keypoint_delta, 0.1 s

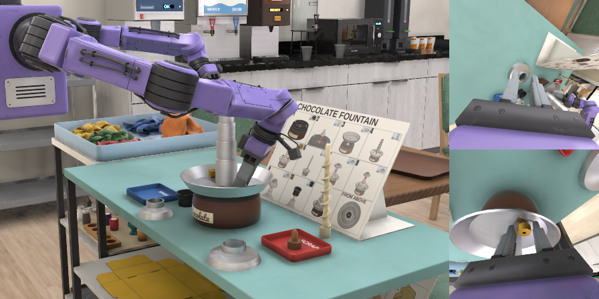R 41 421 1458, -40 91 13, -31 1 -95, 36. L -30 308 1930, 36 84 -40, 57 -54 -62, 26. Base. Camera 537, 0 23 97, 100 0 0

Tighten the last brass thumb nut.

R501500522476501442518500475 L500500500499500500499500500 B500500500
